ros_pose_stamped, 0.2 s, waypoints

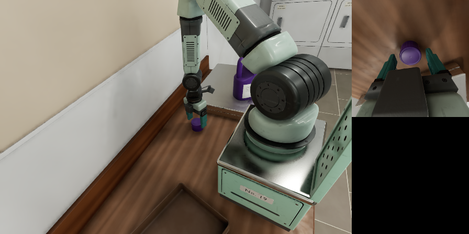R 330 -160 47, 0 0 -100, 97 -26 0, 77. Camera -21 380 629, 50 -58 -64, -82 -55 -15
pose: {position: {x: 0.3302, y: -0.1603, z: 0.0470}, orientation: {x: 0.794, y: 0.608, z: -0.001, w: 0.002}}
gripper: {position: 0.0772}

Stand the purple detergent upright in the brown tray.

pose: {position: {x: 0.3283, y: -0.1632, z: 0.0932}, orientation: {x: 0.794, y: 0.608, z: -0.001, w: 0.001}}
